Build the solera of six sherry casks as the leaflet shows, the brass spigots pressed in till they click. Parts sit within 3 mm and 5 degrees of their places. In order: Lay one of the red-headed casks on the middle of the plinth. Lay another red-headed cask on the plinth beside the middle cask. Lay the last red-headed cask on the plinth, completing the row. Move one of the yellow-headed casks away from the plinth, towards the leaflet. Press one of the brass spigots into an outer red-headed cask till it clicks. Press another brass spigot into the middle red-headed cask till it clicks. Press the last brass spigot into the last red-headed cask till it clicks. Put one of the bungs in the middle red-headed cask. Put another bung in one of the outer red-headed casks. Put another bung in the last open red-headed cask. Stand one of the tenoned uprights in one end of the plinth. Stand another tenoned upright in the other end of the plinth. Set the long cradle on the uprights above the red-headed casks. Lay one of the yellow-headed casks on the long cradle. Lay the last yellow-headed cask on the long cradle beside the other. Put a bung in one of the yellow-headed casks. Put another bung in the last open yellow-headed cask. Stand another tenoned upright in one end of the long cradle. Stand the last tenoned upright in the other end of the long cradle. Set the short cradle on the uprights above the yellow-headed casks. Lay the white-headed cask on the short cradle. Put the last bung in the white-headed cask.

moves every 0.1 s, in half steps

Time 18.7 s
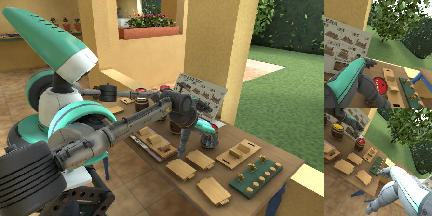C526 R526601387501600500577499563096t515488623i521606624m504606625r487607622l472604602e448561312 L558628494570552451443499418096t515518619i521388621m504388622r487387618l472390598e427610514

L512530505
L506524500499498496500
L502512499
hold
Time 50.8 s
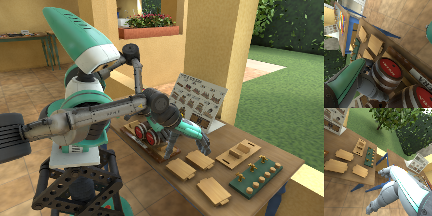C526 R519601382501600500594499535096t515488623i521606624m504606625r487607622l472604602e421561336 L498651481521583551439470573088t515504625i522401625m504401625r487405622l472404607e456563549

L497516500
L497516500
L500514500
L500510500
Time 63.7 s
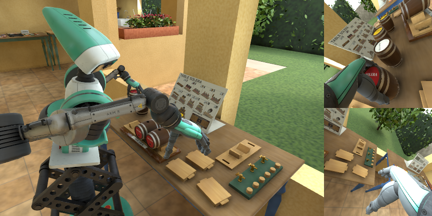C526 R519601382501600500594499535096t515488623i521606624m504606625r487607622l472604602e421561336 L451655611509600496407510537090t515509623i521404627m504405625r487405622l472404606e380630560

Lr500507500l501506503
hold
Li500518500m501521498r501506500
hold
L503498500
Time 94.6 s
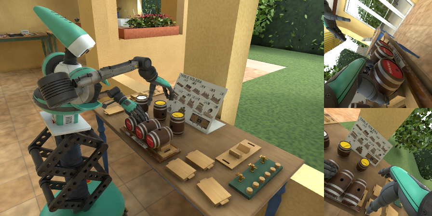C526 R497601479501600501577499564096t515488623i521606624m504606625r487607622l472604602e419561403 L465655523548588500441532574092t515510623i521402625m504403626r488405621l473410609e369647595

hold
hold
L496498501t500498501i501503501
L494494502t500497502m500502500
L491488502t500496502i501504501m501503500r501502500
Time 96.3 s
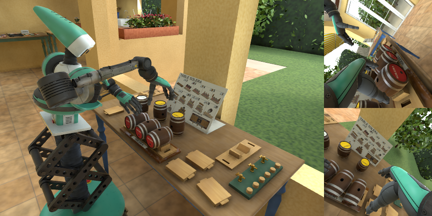C526 R497601479501600500577499564096t515488623i521606624m504606625r487607622l472604602e419561403 L458643524549587501441532574096t515509624i521399626m504398626r488397621l472399604e370645598

hold
Lt500503499i500495499m500497500r500497500l500498499
L501498502497502503500t500507497i500492496m500493498r500493499l500495497
L501500504493504504500i500493497l500495497
L504502507490506506500t500504498
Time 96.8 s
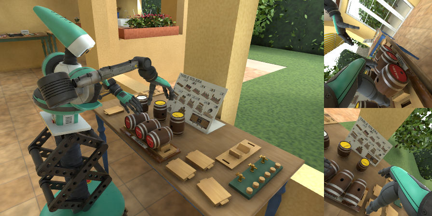C526 R497601479501600501577499564096t515488623i521606624m504606625r487607622l472604602e419561403 L458643525548588498441533574096t515514622i521393623m504392624r487391621l472394601e370644599

L504504507484510509500
L508502509481512511500l500499499
L506502510479512512500
L506502510478510511500l500499499
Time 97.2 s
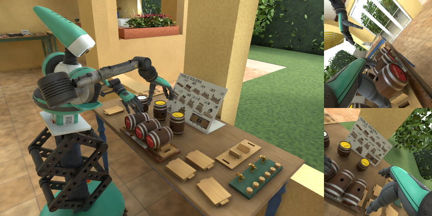C526 R497601479501600501577499564096t515488623i521606624m504606625r487607622l472604602e419561403 L459644526540590484444538574096t515515621i521391623m504391624r488390620l472394601e368643601

L508504509479510510500l499496498
L509508508482510510500l499496498
L510512505485508507500
L509520498491504505500l500501500
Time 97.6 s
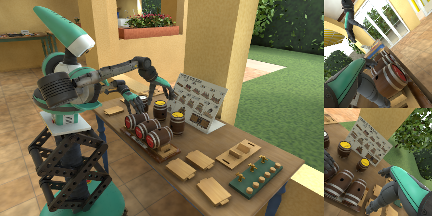C526 R497601479501600501577499564096t515488623i521606624m504606625r487607622l472604602e419561403 L461645527533589470447544572096t515515621i521391623m504391624r488390620l472392600e368642602

L509526492497502503500l500500499
L509528489498502501500
L509526489l499496498
L508522491
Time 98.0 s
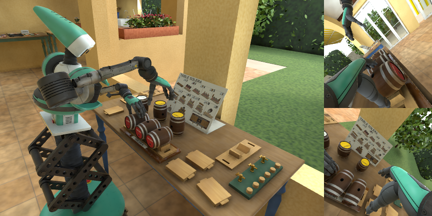C526 R497601479501600500577499564096t515488623i521606624m504606625r487607622l472604602e419561403 L463651525531589467447545572096t515515621i521391623m504391624r488390620l472394601e368643600

L508518494
L505512496l500501500
L503508497
hold
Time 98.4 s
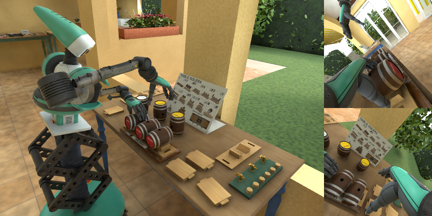C526 R497601479501600500577499564096t515488623i521606624m504606625r487607622l472604602e419561403 L464654524531589467447545572096t515515621i521391623m504391624r488390620l472393600e369644599

hold
hold
Lt500495502i500505502m500505501r500507501l500504503
Lt500490503i500511503m500511502r500512501l501508505
Lt500490503i500511503m500511502r500511501l501508505
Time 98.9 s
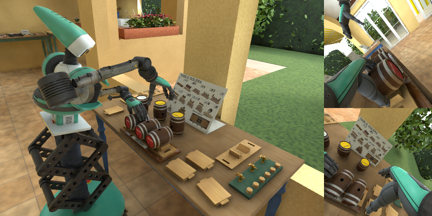C526 R497601479501600500577499564096t515488623i521606624m504606625r487607622l472604602e419561403 L464654524531589467447545572096t515511623i521396624m504395625r488397621l472396602e369644599

Lt500492502i500508501m500510501r500511500
Lt500507498i500506500m500511500r500512500l500503502
Lt500499500i500504501m500501500r500501500l500504502
Lt500479502i499512502m500504500r500503501
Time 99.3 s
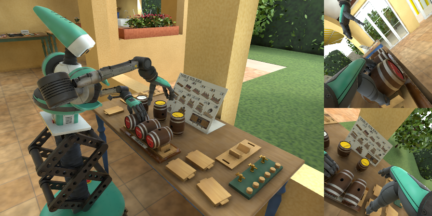C526 R497601479501600501577499564096t515488623i521606624m504606625r487607622l472604602e419561403 L464653524531589467447545572093t515511623i521404625m504404625r487406621l472402606e369644599

L497502503t501460502i499520502m500509500r500503501
Lt501458500i499525501m500512500r500508501
Lt501457500i499530499m500519498l500501501
Lt501454500i500531498l500506502
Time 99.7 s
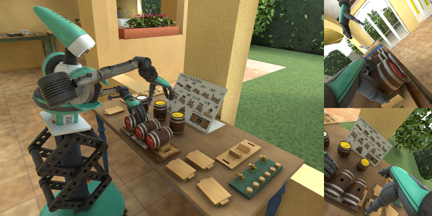C526 R497601479501600501577499564096t515488623i521606624m504606625r487607622l472604602e419561403 L464654524531589467447545572088t515506624i521403626m504403625r487405622l472405607e369644599

hold
Li500529499m500516499
hold
L498500501
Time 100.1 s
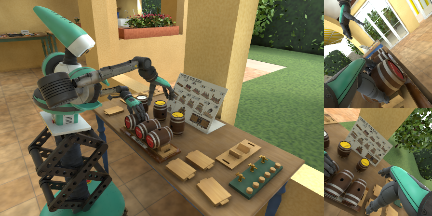C526 R497601479501600501577499564096t515488623i521606624m504606625r487607622l472604602e419561403 L464653524531589467447545572088t515507624i521405625m504405625r487406622l473414610e369644599

L498496501503498500500
L499492498506496500500
L500490497510494502500
L502490496515492503500
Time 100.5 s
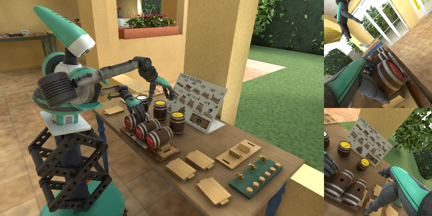C526 R497601479501600500577499564096t515488623i521606624m504606625r487607622l472604602e419561403 L464653524531591473445540573088t516508624i521405625m504405625r487407622l473414610e370644599

L503492495520492504500i499528499l499498500
L502494493521492503500
L500494494517492501500
L500494497511494501500
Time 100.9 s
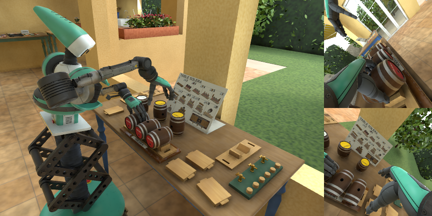C526 R497601479501600500577499564096t515488623i521606624m504606625r487607622l472604602e419561403 L465652523530594487440529574088t516508624i521405625m503405625r487407622l472412610e375643598

L500494497507498502500
hold
hold
hold
L499498498502500499500
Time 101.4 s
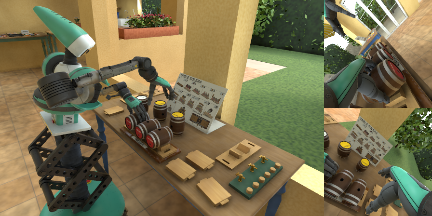C526 R497601479501600500577499564096t515488623i521606624m504606625r487607622l472604602e419561403 L465652523530595489439527575088t516508624i521405625m503405625r487407622l472412610e377642597

L500500497504500499500
L500504497507500499500t499453500i500528499m501515499r501505500l500501500
L500506497
L500508497503500500500
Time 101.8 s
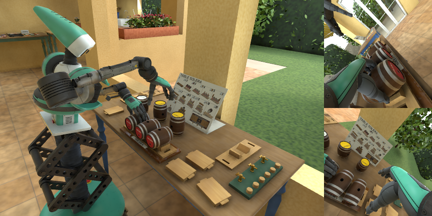C526 R497601479501600500577499564096t515488623i521606624m504606625r487607622l472604602e419561403 L465653522530595493439525575088t516508624i521405625m504405625r487407622l472413610e377642597

L499506498l500498500
L499504498
hold
Lr500506500l500502500
hold
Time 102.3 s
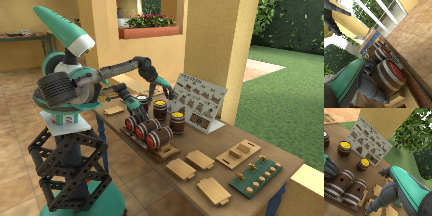C526 R497601479501600500577499564096t515488623i521606624m504606625r487607622l472604602e419561403 L465654522530595493439525575088t515508624i521405625m504405625r487407622l472412609e377642596

hold
L500502500t499476503i500514501m500508500r500503500l500499500
L498502501t500499500i501500500m500500501r501500500
Lt500501500i500499500m500499500r500499500l500498500
Lt500501500i500499500m500499500r500498500l500498500
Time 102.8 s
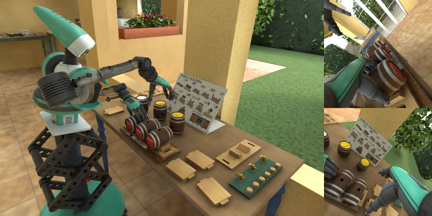C526 R497601479501600501577499564096t515488623i521606624m504606625r487607622l472604602e419561403 L465654522530595493439525575092t515510624i521403625m504404626r488406622l472412609e377642596

Lt500501500i500499501m500498500r500498500l500497499
Li500499500r500498500
hold
hold
L498498501
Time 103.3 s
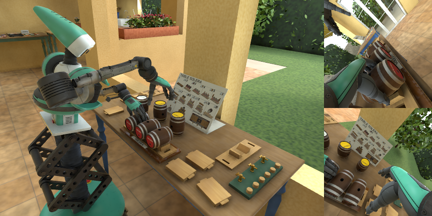C526 R497601479501600500577499564096t515488623i521606624m504606625r487607622l472604602e419561403 L465655522530595493439525576094t515511624i521402625m504402625r487403622l473411609e377642597

L497498503
hold
Lt500499501
L498498501t500499500i500499500m500499499r500498500l500496499
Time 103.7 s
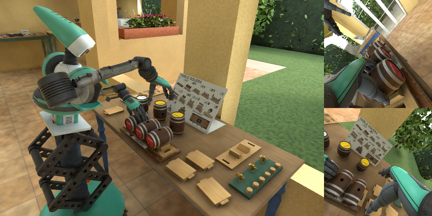C526 R497601479501600501577499564096t515488623i521606624m504606625r487607622l472604602e419561403 L465654523530595493439525576095t515510624i521401625m504401625r487403622l473410609e377642597

Lm500498499
Li500499501
L498500501
hold
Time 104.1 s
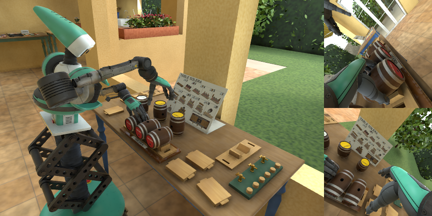C526 R497601479501600500577499564096t515488623i521606624m504606625r487607622l472604602e419561403 L464654523530595493439525576096t515510624i521399625m504399625r487401622l472407608e377642597

L500496500i500499500m500499501r500498500l500498499
L497492500
L497486500r500498500
L494480500i500499500m500498500r500497500l500495498
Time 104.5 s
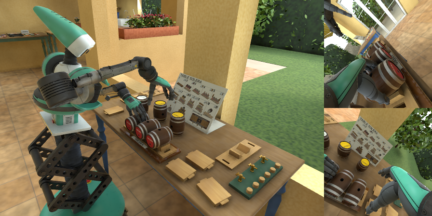C526 R497601479501600500577499564096t515488623i521606624m504606625r487607622l472604602e419561403 L464652523530595493439524576096t515510624i521398625m504398625r487399622l472405607e377642597

L493470498r500497500l500493497
L492460499l500493497
L492454499
L492458499
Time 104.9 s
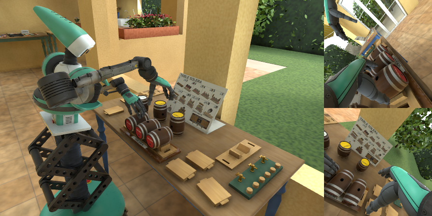C526 R497601479501600500577499564096t515488623i521606624m504606625r487607622l472604602e419561403 L462644523530595493439525576096t515509624i521397625m504396625r487397622l473399604e379640598

L492468499
L494480500
L497490500
hold
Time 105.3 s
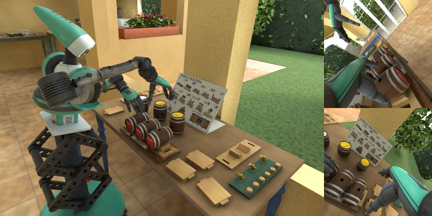C526 R497601479501600500577499564096t515488623i521606624m504606625r487607622l472604602e419561403 L461641523530595493439525576096t515509624i521397625m504396625r487397622l473399604e381639598

hold
L500500500
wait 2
L503478500498498501500
L506456500497498503500
L507444502
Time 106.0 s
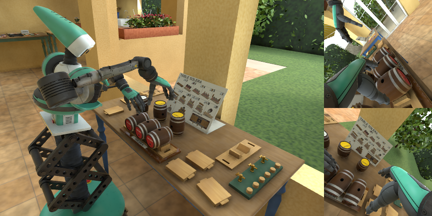C526 R497601479501600500577499564096t515488623i521606624m504606625r487607622l472604602e419561403 L462636523529595492438525575096t515509624i521397625m504396625r487397622l473399604e383637598

L507448502497500503500
L504466502
hold
hold
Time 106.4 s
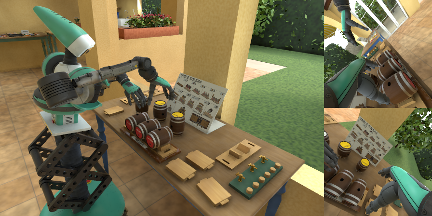C526 R497601479501600500577499564096t515488623i521606624m504606625r487607622l472604602e419561403 L463629523528596491438525574096t515509624i521397625m504396625r487397622l473399604e387634598

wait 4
L501500502
hold
L500500500
hold
hold
B500495494
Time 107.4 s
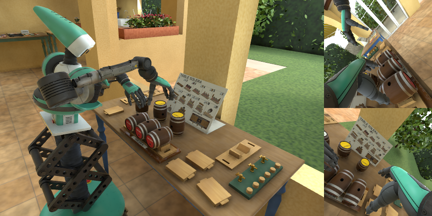C526 R497601479501600500577499564096t515488623i521606624m504606625r487607622l472604602e419561403 L463630523528596491438525574096t515509624i521397625m504396625r487397622l473399604e387634598

B500485484
B499473472
B498463462
B497456454
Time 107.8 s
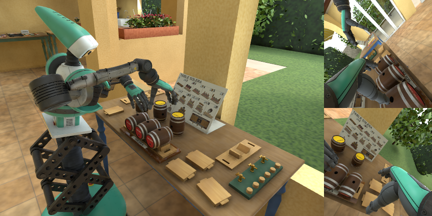C526 R501601463501600500581499558096t515488623i521606624m504606625r487607622l472604602e418561392 L470630509528595489444525579096t515510624i521397625m504396625r487397622l473399604e400634589

B497451448
B497449446
B497450446
B497453450
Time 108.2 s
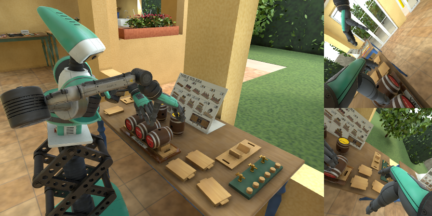C526 R505601426501600500589499545096t515488623i521606624m504606625r487607622l472604602e412561369 L481630476525596485456525586096t515510624i521397625m504396625r487397622l473399604e424634566

B498459456
B499467466
B499478476
B499489488
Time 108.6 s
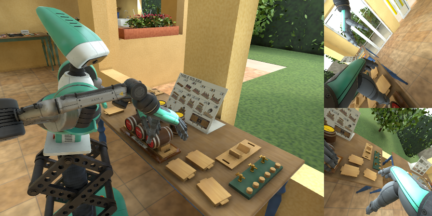C526 R504601400501600501593499536096t515488623i521606624m504606625r487607622l472604602e406561355 L486630453524596483465525591096t515510624i521397625m504396625r487397622l473399604e438634549

hold
hold
hold
hold
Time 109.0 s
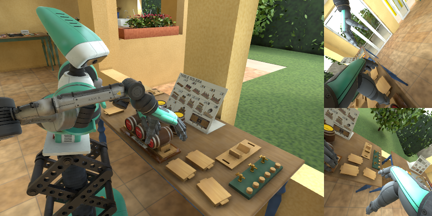C526 R503600400501600500594499535096t515488623i521606624m504606625r487607622l472604602e405561354 L485630453524596482466525591096t515510624i521397625m504396625r487397622l473399604e439634548

hold
hold
hold
hold
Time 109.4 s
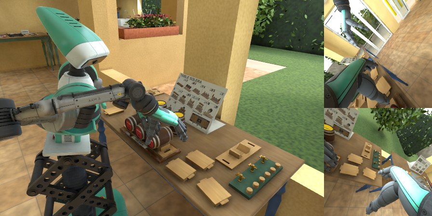C526 R504601400501600500594499535096t515488623i521606624m504606625r487607622l472604602e405561354 L485630452524596482466525591096t515510624i521397625m504396625r487397622l473399604e439634548

hold
hold
L508502509500496503500t500503499i500497499m500497500r500496500l499497498
L518504521498492504500t500508497i500492496m500492497r500491497l499492495
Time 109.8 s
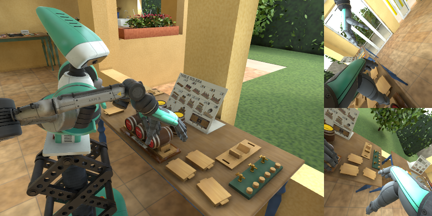C526 R504601400501600500594499535096t515488623i521606624m504606625r487607622l472604602e405561354 L486630454523596483464525590096t515511623i521396625m504395625r487394622l472398604e438634548

L533506542498484507500l499491494
L543504560498478510500
L551502575498472510500i500495497l500497498
L553502584499470508500
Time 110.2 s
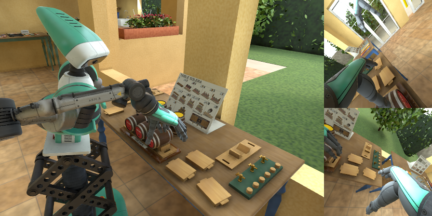C526 R504601400501600500594499535096t515488623i521606624m504606625r487607622l472604602e405561354 L496631467519597485448523582096t515517621i521393624m504388622r487388619l472392600e436634553

L554502591501468507500
L552500592501466507500
L551500594501466507500
L549500595502468509500
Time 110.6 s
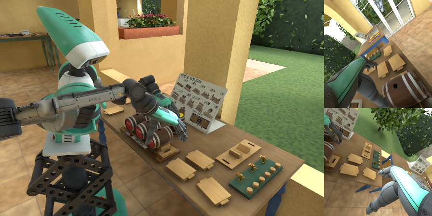C526 R504601400501600500594499535096t515488623i521606624m504606625r487607622l472604602e405561354 L507631486517598489429520568096t515517621i521392623m504388622r487388619l472391599e433633560

L548500596502468509500
L545500596501468507500
L542500596501466507500
L540502597502466509500
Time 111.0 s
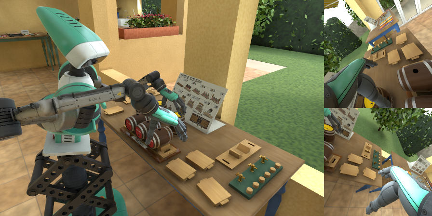C526 R504601400501600500594499535096t515488623i521606624m504606625r487607622l472604602e405561354 L516632506513599493414514549096t515517621i521392623m504388622r487388619l472391599e431630565

L538504594501468507500
L534508586501472507500
L524516566501478504500
L516522544503484503500
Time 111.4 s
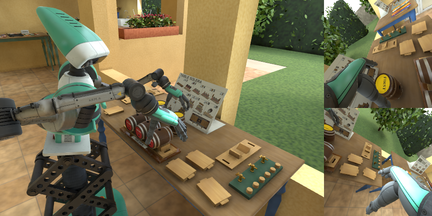C526 R504601400501600500594499535096t515488623i521606624m504606625r487607622l472604602e405561354 L522634522509599495406510533096t515517621i521392623m504388622r487388619l472391599e430628568

L507526523
L502522509
L500514500
L499506498
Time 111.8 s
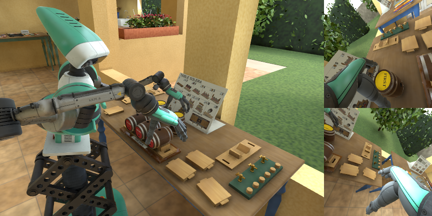C526 R504601400501600500594499535096t515488623i521606624m504606625r487607622l472604602e405561354 L523638524509600496405509531096t515517621i521392623m504388622r487388619l472391599e428629568

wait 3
L500500500
hold
L502504499
L503508497
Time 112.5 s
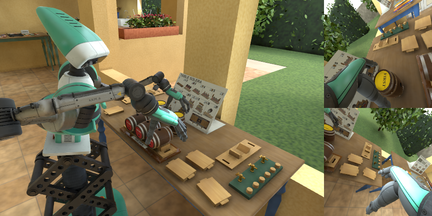C526 R504601400501600500594499535096t515488623i521606624m504606625r487607622l472604602e405561354 L523639524509600496405509531096t515517621i521392623m504388622r487388619l472391599e428629568

L505520496
L506530495499500498500
L505540496
L503546497
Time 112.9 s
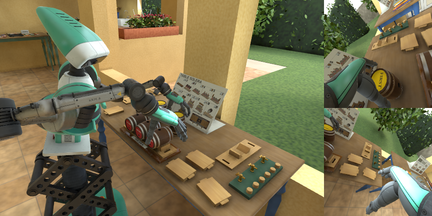C526 R504601400501600500594499535096t515488623i521606624m504606625r487607622l472604602e405561354 L524646523509600496405510531096t515517621i521392623m504388622r487388619l472391599e427631567

L502546499
L502540499
L500528500
L500520500
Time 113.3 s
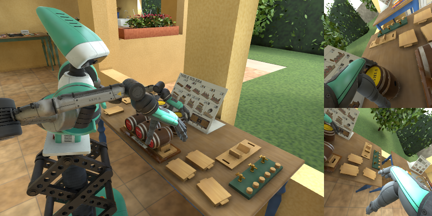C526 R504601400501600500594499535096t515488623i521606624m504606625r487607622l472604602e405561354 L524653523509599496405510531096t515517621i521392623m504388622r487388619l472391599e424634566

L500512500i500494497
L500508500i500494496
L498506501i500494496
Li500495496
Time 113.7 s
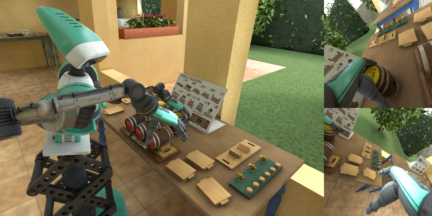C526 R504601400501600500594499535096t515488623i521606624m504606625r487607622l472604602e405561354 L524655523509599496405510531096t515518621i521388622m504388622r487388619l472391599e424635566

Li500496496
Lt500496502i500505502m500502502r500503502l500506504
Lt500491504i500507503m500508503r500509503l500510506
Lt500487504i500502501m500512503r500513502l500512507
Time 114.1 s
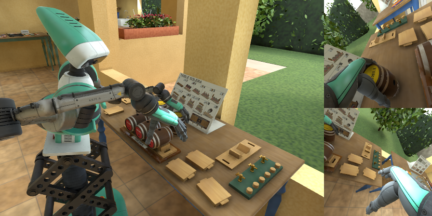C526 R504601400501600500594499535096t515488623i521606624m504606625r487607622l472604602e405561354 L524655523509599496405510530096t515512623i521391623m504393625r487393621l472398603e424635566

Lt500487502m500512501r500512501
Lm500511501r500511500
Lt500507498i500502501m501500500r500501500l500499500
Lt500491502i500510504m500504501r500497500l500497499
